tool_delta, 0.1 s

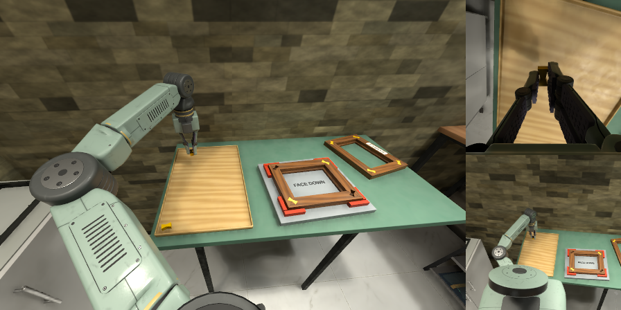R -166 405 545, 0 100 0, 95 0 30, 12. Base. Camera 489, 0 62 78, 100 0 0

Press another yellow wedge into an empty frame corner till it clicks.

R472552488500500520495
